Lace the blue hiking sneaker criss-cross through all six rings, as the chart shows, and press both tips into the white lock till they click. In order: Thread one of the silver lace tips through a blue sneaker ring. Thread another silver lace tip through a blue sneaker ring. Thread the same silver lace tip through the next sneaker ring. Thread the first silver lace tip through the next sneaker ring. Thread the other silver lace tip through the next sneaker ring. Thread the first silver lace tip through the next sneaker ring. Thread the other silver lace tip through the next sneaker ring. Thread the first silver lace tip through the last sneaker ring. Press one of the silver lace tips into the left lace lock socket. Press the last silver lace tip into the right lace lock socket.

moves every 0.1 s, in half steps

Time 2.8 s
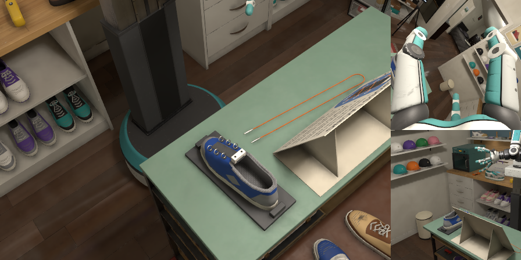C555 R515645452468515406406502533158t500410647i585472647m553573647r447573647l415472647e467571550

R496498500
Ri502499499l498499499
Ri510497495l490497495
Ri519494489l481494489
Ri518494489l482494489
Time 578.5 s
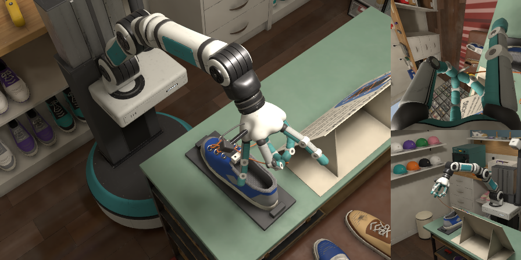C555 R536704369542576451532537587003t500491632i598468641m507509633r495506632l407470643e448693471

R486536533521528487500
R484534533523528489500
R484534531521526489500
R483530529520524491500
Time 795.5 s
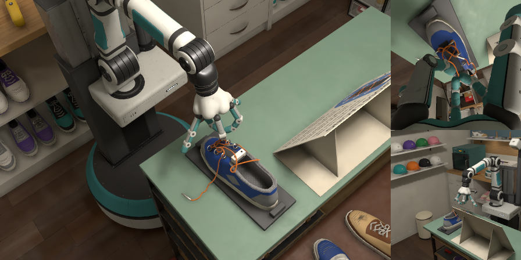C555 R503740417521595476576469443012t500486632i611464631m508512633r491511633l387463629e420676506

R502506500479408523500
R506510500477406523500
R508510502477404523500
R508512500475406523500
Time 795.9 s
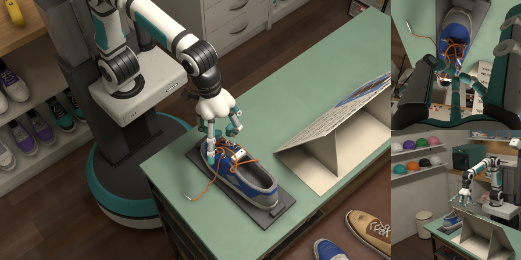C555 R505742417521595476597481513012t500486632i611464631m508512633r491511633l387463629e421676505

R508514500475410523500
R510518499471414526500
R512522497467422526500
R508520498473442521500
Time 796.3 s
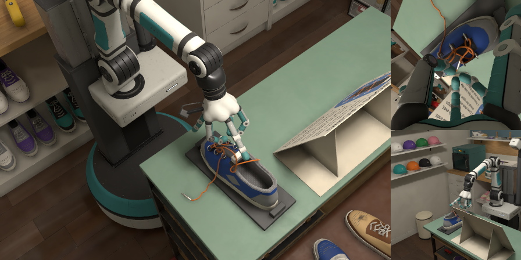C555 R508747416520593468572508569012t500486632i611464631m508512633r491511633l387463629e421676505

R504514500483464515500
R502506500490484507500
R498500498496496502500
R496498500
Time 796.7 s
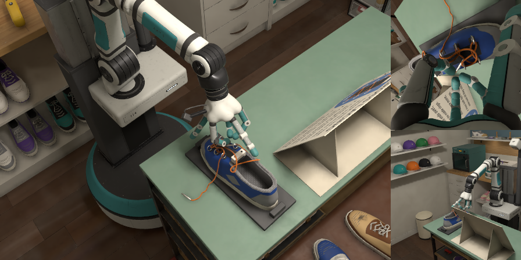C555 R508749416519592465562517576012t500486632i611464631m508512633r491511633l387463629e422676505

hold
R498498500
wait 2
R500502502498502500500
R504506502496504500500
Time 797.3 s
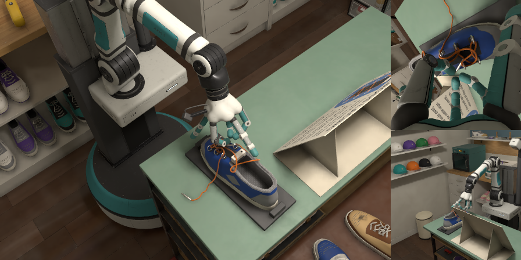C555 R509749416519591463563517575012t500486632i611464631m508512633r491511633l387463629e422676505

R508510502496506500500
R510514499496506498500
R506512498496504500500
R500508498
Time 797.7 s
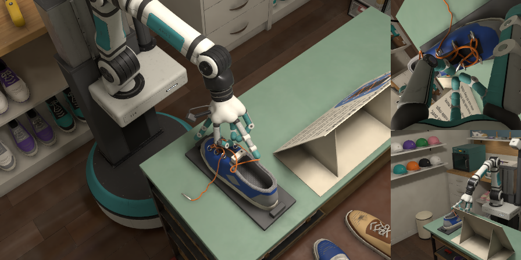C555 R511752415517590460566519573012t500486632i611464631m508512633r491511633l387463629e423676504

R498504500
hold
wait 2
R498498500
R498500498500498500500
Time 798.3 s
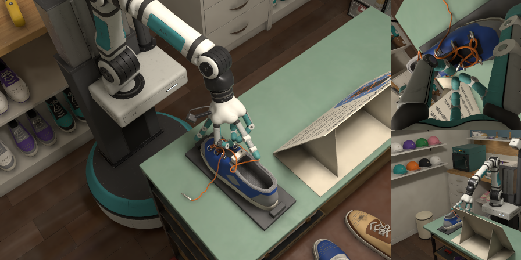C555 R511752415517590460566520573012t500486632i611464631m508512633r491511633l387463629e423676504

R498504498498494500500
R498504498498494500500
R498502498498496502500
R498502498500496502500
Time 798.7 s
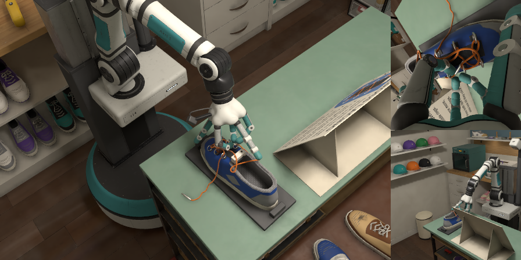C555 R511754415517590460563521575012t500486632i611464631m508512633r491511633l387463629e424676504

R498500498500498500500
R498498498
R498498500
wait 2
R498500500
hold
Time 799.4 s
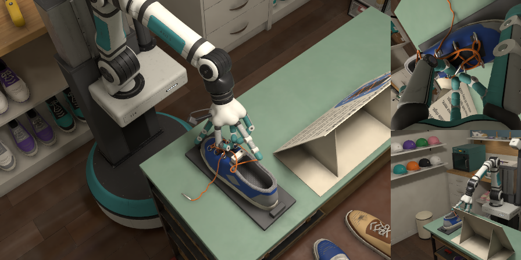C555 R511754415518590460562521575012t500486632i611464631m508512633r491511633l387463629e424676504

hold
Rt500501500m499498500r502499500
Rt500505500m497496500r503496500
Rm497496500r503496500
Rt500505500m497496499r503495499
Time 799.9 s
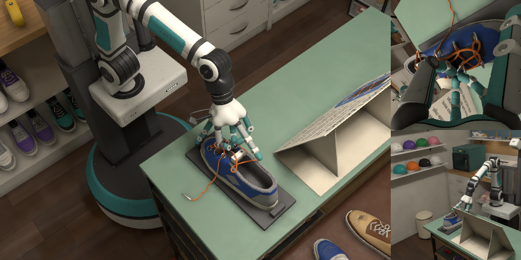C555 R511754415518590460562521575006t500489633i611464631m507509634r493509634l387463629e424677504

Rt500500499m496495500r504495500
R498500500t500499499m495495501r505494500
R498500500m495495501r506494500
Rt500501499m497498498r506493498
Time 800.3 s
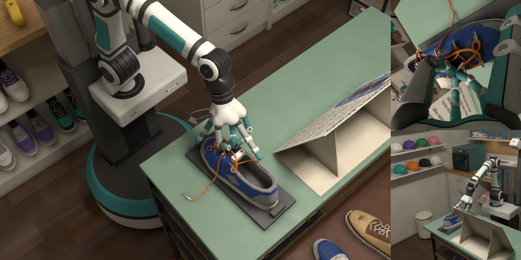C555 R512754415518590460562521575003t500487633i611464631m506505637r494506637l387463629e424676504

Rr504497497
Rt500504497i500500499m495497496r505496495l501500501
Rt500505496i497501503m494496496r505496494l504502504
Ri495502504l507502506
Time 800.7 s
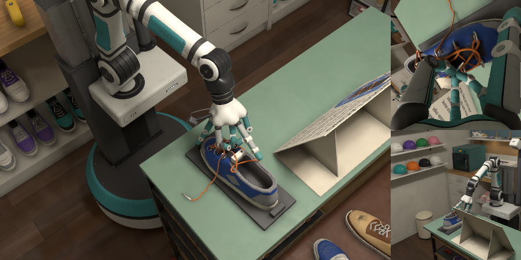C555 R512754415518590460562521575003t500488633i608465633m506504635r494505636l389464631e424677504

Rt500505497i495502504l507503506
Ri496502503l506502505
Ri494502504l506502504
Ri494502504l505502504
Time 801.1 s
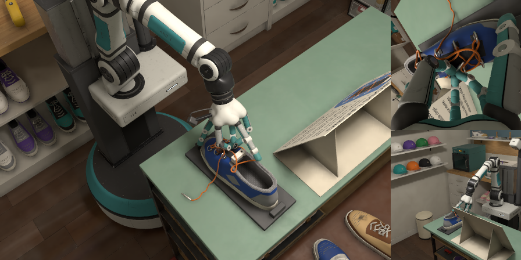C555 R511754415518590460562521575002t500488633i602467638m506504635r494505636l398467638e424676504

Ri494502504l504501503
Ri494502504l504501503
Rl501500501
hold
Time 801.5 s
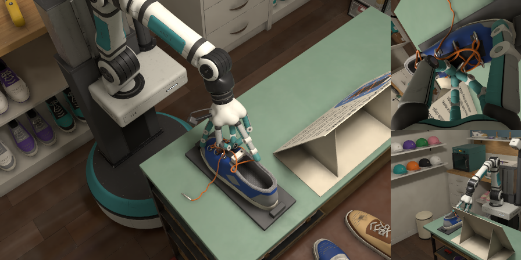C555 R511754415518590460562521575002t500488633i596469642m506504636r494505636l400468640e424677504

Rl498499499
Rl498499499
Ri499500500
hold
hold
Ri498500501l501500501
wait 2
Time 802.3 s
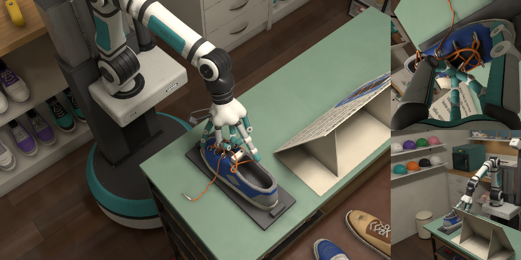C555 R511754415518590460562521575002t500488633i594469643m506504636r494505636l399467639e424677504

Rl499500499
hold
Rl499500499
Rl502501501
R496498500l504501502
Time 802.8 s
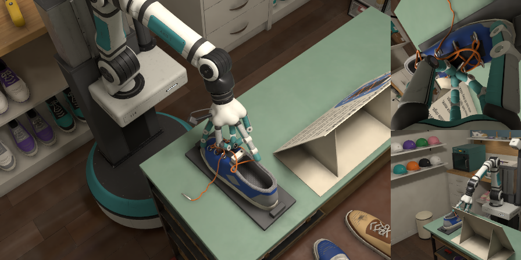C555 R511754415518590460562521575002t500488633i594469643m506504636r494505636l399467639e424677504

R496494500l504501502
R494488502l504501502
R492480504l504502502
R492474506
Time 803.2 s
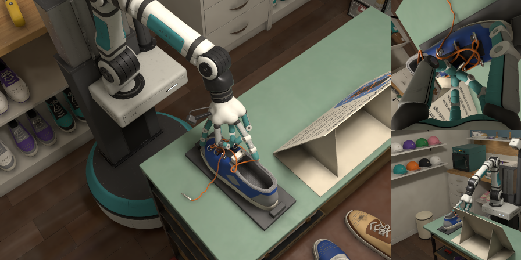C555 R511752415518590460562521575002t500488634i593469643m506504636r494505636l404468641e423676505

R494472506r506495496
R494476504
R496484502m494496496
R496490500
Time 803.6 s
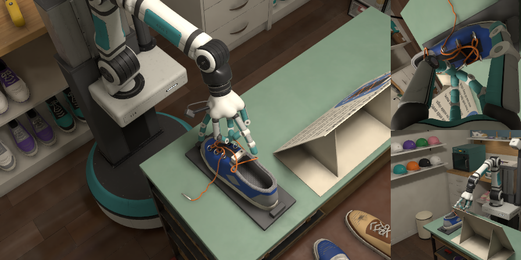C555 R510747416518590460562521575002t500488633i593469643m506504636r494504636l406470642e421676506

hold
hold
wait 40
R498498500
R500490498502502496500
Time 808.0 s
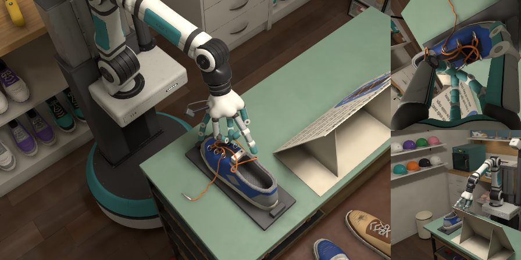C555 R510747416518590460562521575002t500488633i593469643m506504636r494504636l406470642e421676506

R502480498506506492500
R506464496511512487500
R509452489517518483500
R513452481519526481500
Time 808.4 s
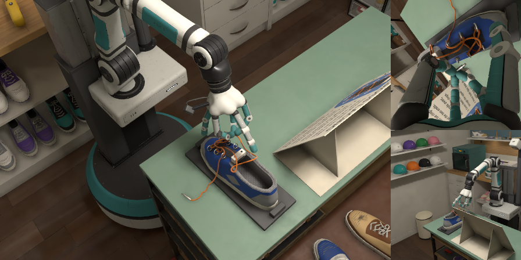C555 R512740415523591465570509570002t500489633i593469643m506504636r494504636l406470642e422676505

R519458473517532479500
R524466461515538479500
R527474451513542481500
R529478446513544483500
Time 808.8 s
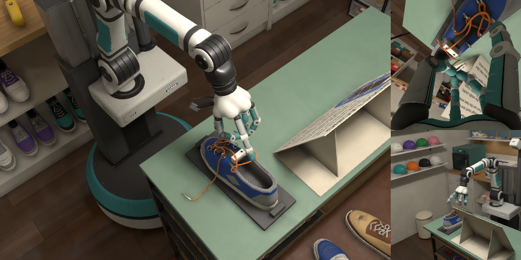C555 R518732407527591469587490548002t500489633i593469643m506504636r494504636l406470642e428678498

R529480446513546481500
R527486447513552477500
R525490447511556473500
R523492449511558471500
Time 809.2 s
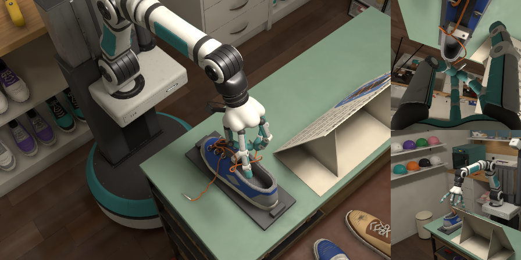C555 R525729395530590467596472509002t500489633i593469643m506504636r494504636l406470642e436681489

R520496453513558471500
R514500465509544478500
R507498480505526484500
R502496492502512492500
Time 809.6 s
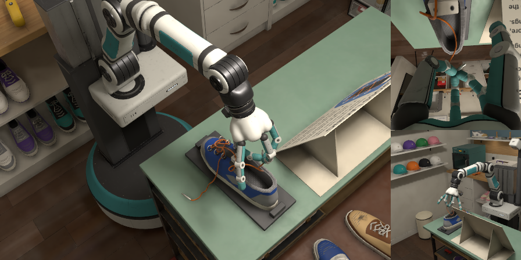C555 R529729387533587463587457475002t500489633i593469643m506504636r494504636l406470642e439684484

hold
hold
hold
hold
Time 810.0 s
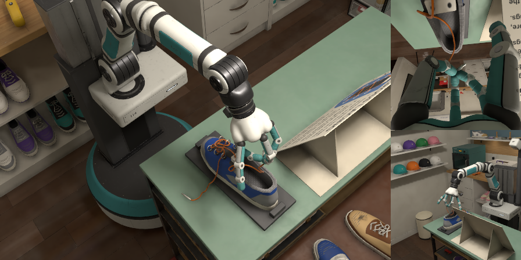C555 R529729386533587463586456474002t500489633i593469643m506504636r494504636l406470642e439684484

hold
hold
R496496500e500506498
Re502516498
Re502524498
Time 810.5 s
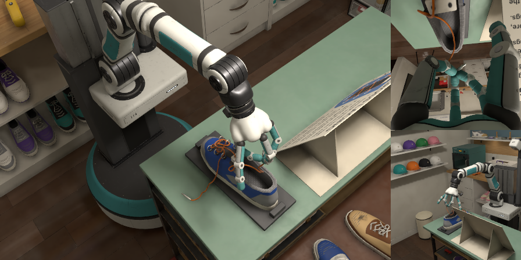C555 R529729386533587463586456474002t500489633i593469643m506504636r494504636l406470642e439685484

Re504530496
R498496500e504534496
Re506540494
Re508544494
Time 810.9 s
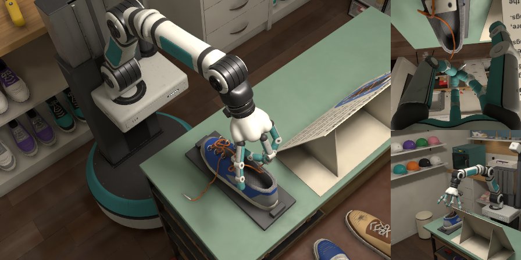C555 R529729386533587463586456474002t500489633i593469643m506504636r494504636l406470642e440693483

Re508546492
Re508546492
Re509546489
Re509544489
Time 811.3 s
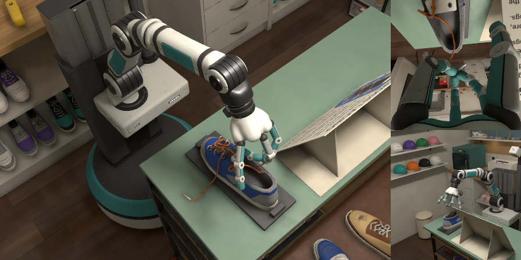C555 R529729386533587463586456474002t500489633i593469643m506504636r494504636l406470642e442703482

R498500500e509542489
Re508536492
Re508530492
hold
